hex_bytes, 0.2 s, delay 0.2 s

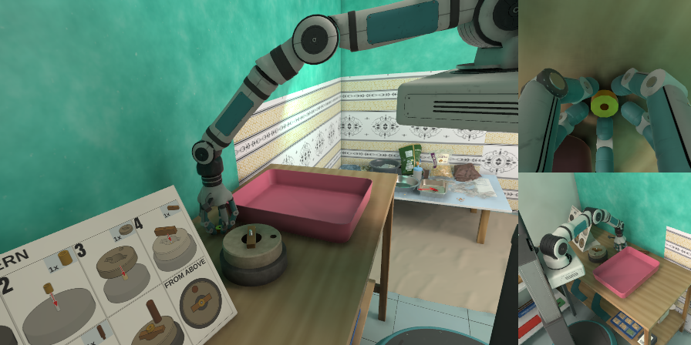R -170 472 823, 0 100 0, -54 0 84, 34, tips 0 -23 146, 23 -7 146, 15 21 147, -15 20 147, -24 -8 147. Base. Camera 489, -3 34 94, 100 10 0

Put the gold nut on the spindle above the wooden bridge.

800800800800800800F438008B97B872084479B77D74979988373E7918CC851799800800800
